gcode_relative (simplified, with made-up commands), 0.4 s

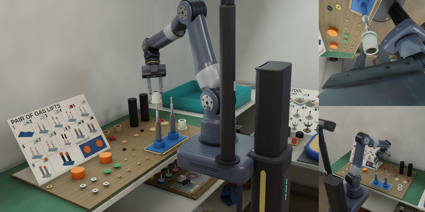R 397 -31 1125, -36 39 -85, -73 -69 0, 39. Base. Camera -616 1249 1589, 58 -75 -31, -80 -60 -6

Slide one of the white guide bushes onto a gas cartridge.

G91 G1 X-0.5 Y0.4 Z-53.1 A0.0 B-0.2 C1.8 S29.8
